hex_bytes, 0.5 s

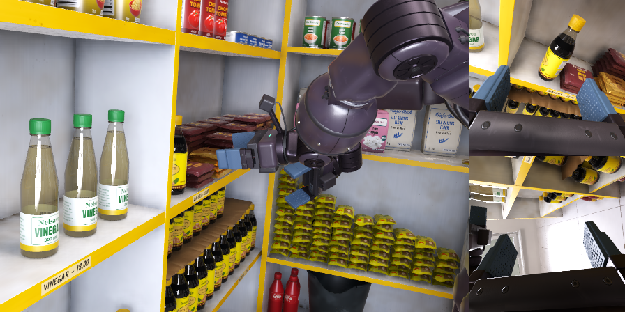R 161 279 1148, -80 42 -43, 15 83 54, 94. L 8 179 1014, -93 18 31, 28 -20 94, 94. Camera 1012, 1 18 98, 100 -8 0

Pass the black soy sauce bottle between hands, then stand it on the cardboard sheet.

73E8BA8338F780C49300077E8AC8E25C47B6AC7000
